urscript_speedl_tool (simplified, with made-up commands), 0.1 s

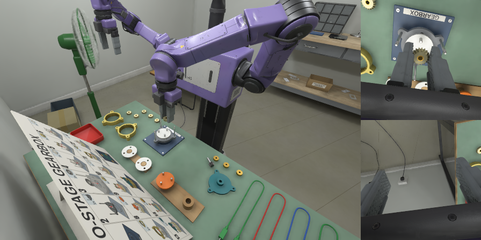R -313 259 816, 0 100 0, 75 0 -66, 94. L -36 395 490, 0 100 0, 76 0 -66, 23. Camera 501, 2 64 77, 100 -3 0

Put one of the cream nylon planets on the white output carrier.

right: speedl(in_tool([0.000, 0.000, 0.000, 0.00, 0.00, 0.00]), a=5)
right: rq_move(0)
left: speedl(in_tool([0.000, 0.000, 0.110, 0.00, 0.00, 0.00]), a=5)
left: rq_move(255)
